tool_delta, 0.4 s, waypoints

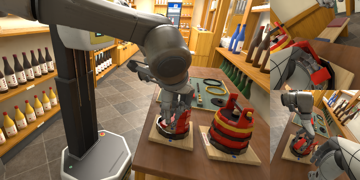R 117 266 388, 0 100 0, 64 0 77, 22, tips 15 32 134, 26 69 135, 6 70 136, -11 44 71. L 158 403 555, -14 98 -13, -70 0 71, 39, tips 14 -23 134, 26 -78 135, 7 -79 135, -11 -43 72. Base. Camera 1267, 2 43 90, 100 -4 0

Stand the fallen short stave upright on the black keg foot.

Rt500500500r500500499 L500500500500500500490t501495500i500505500m500505500r500500500 B500500500
